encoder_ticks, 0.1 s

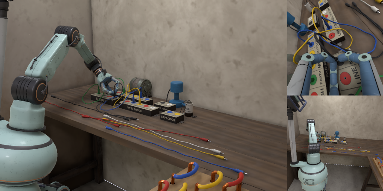R joints -24 40 78 -51 82 -77, 525 52 62, 2 -77 -64, -54 52 -66, 6, tips 0 -9 130, 12 9 132, -9 -1 131. Torso joints 134. Base. Camera -760 -1315 560, 72 64 -26, 66 -75 -1
1769,2502,2937,1473,2986,1174,6,0,-9,130,12,9,132,-9,-1,131,134,0,0,2048

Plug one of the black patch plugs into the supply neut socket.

1770,2506,2938,1472,2983,1178,0,0,-2,126,-1,-1,122,2,-2,123,134,0,0,2048
